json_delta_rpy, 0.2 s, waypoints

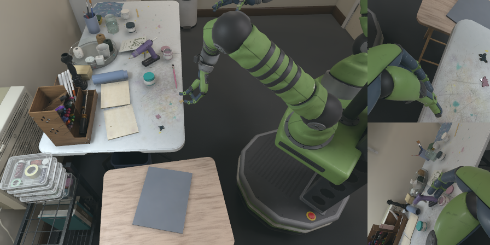R 641 -24 1014, 5 99 -14, 96 -9 -28, 118, tips 15 -28 141, 23 110 144, 6 110 144. L 562 346 776, 53 50 -69, 84 -20 50, 11, tips 17 -24 147, 16 -64 144, 5 -34 83. Camera 45 892 1569, 42 -44 -80, -73 -68 -1

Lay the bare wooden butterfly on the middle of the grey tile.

{"right": {"position": {"x": 0.2, "y": 0.3, "z": -0.2}}, "left": {"position": {"x": 4.1, "y": -17.6, "z": -2.7}, "rotation": {"roll": -23.9, "pitch": -12.1, "yaw": 29.2}, "grip": 0.08, "thumb": {"thumb_x": -2.5, "thumb_y": 7.6, "thumb_z": -2.2}, "index": {"index_x": -0.1, "index_y": 0.7, "index_z": -0.7}, "middle": {"middle_x": 0.0, "middle_y": 0.0, "middle_z": 0.6}}}
